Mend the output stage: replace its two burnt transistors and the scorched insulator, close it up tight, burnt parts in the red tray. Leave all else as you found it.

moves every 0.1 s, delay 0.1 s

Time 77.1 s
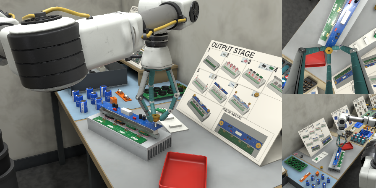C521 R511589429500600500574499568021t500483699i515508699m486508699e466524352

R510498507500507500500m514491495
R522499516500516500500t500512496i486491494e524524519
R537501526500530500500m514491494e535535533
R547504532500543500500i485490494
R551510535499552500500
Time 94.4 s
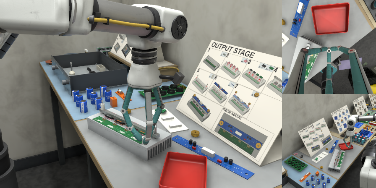C521 R501597404500600500426500433009t500488699i510506699m491505699e441503341

R494544489e505507499
R497533495e508510500
R498520499500500499500t500504498i495498498m506498498
Rt500501500i498499500m502499500
Rt500499500i501500500m499500500
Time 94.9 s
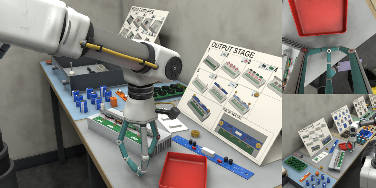C521 R500613399499600500426499433010t500488699i510506699m491506699e442505341

Rt500498500i501500500m499500500
Rt500498500i502501500m498501500
Rt500498500i502501500m498501500
Rt500495500i505503500m494503500
Rm495503500
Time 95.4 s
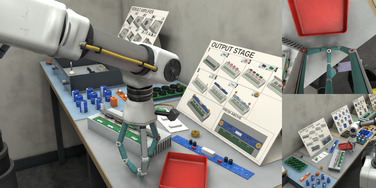C521 R500613400500600500426500433016t500485699i513507699m488507700e442505341

hold
Rt500499500
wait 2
R499491500
R498482501
R495467507
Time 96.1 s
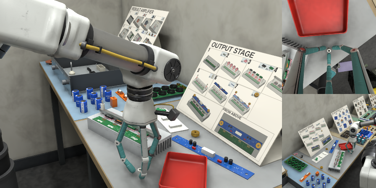C521 R500612400500600500426500433025t500481699i517510699m484509700e441504341

R491457516
R485457531
R479463543
R475472553e524516506
R473479557
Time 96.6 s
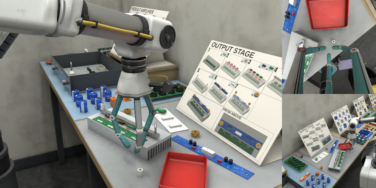C521 R496597408500600500426500433025t500481699i517510699m484509700e441503341

R472484559
R472488559
R471491560
R471493560
R471495560e562569551
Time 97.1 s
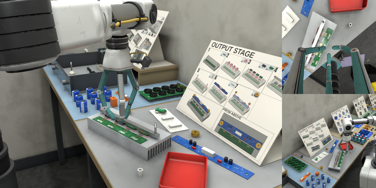C521 R483590436500600500426500433025t500481699i517510699m484509700e466524352

R471496561e560567565
R471497561e554553573
R471497560e547532574
R475498552e535511562
R479498541e524496546
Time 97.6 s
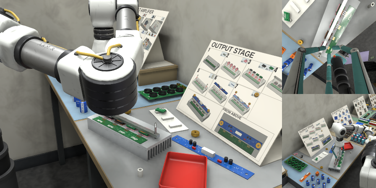C521 R472589460500600500426500433025t500481699i517510699m484509700e487545378

R486498525e513490523
Re504490505
hold
Re498492491
hold
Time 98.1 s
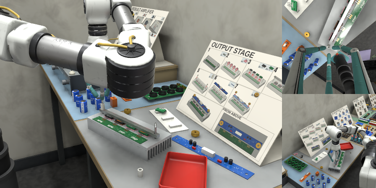C521 R466589471500600500426500433025t500481699i517510699m484509700e494542392

hold
hold
hold
R499505501
R499512501
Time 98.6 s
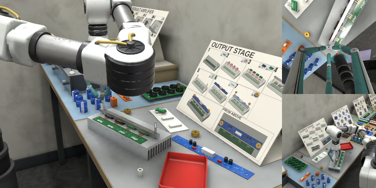C521 R466589471500600500426500433025t500481699i517510699m484509700e494541391

R499515500
R498515500
R498513500
R498511501
R499509500
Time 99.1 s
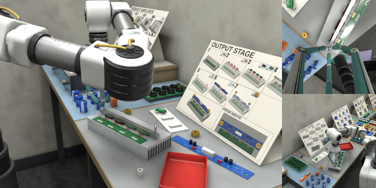C521 R466596471500600500426499433025t500481699i517510699m484509700e493544390

R499507500
hold
hold
hold
Rt500504500i496497500m505497500
hold
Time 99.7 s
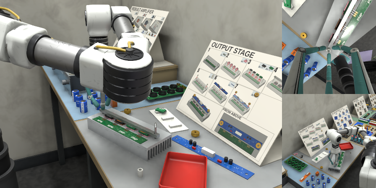C521 R466598471500600500426500433023t500482699i516509699m485509700e492544389

Rt500504500i496498500m505497500
Rt500504500i496498500m505497500
Rt500504500i496498500m505497500
Rt500504500i496498500m505497500
Rt500502499i497498499m504498498
Rt500505498i493496497m508495496
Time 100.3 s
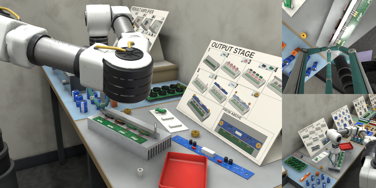C521 R466598471500600500426500433011t500488700i511506700m491505701e493544389

hold
hold
R498497500m508496497
R498493500
R499489501
